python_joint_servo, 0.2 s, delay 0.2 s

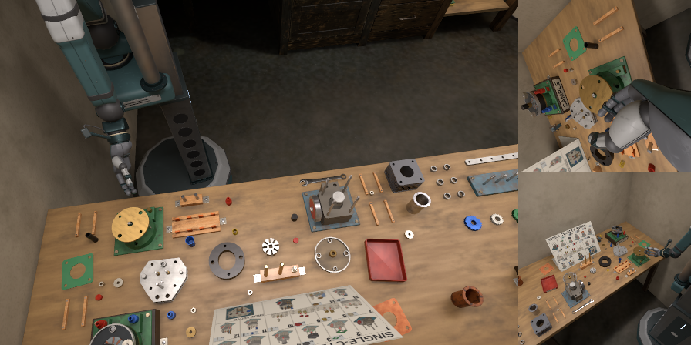R joints -88 27 140 -39 156, 82 508 189, -20 98 -6, 33 1 -94, 30, tips 15 24 124, 21 69 125, 4 69 125. Torso joints 674. Base. Camera -161 1027 1014, -15 -47 -87, -95 31 -1
arm.servo_j([-1.527, 0.471, 2.448, -0.681, 2.719])
arm.gripper.move(0.030)
arm.move_thumb(0.015, 0.024, 0.124)
arm.move_index(0.021, 0.069, 0.125)
arm.move_middle(0.004, 0.069, 0.125)
torso.move(0.674)
base.move(0.000, 0.000, 0.000)

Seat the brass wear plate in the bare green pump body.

arm.servo_j([-1.536, 0.614, 2.452, -0.852, 2.962])
arm.gripper.move(0.031)
arm.move_index(0.021, 0.070, 0.125)
arm.move_middle(0.004, 0.070, 0.125)
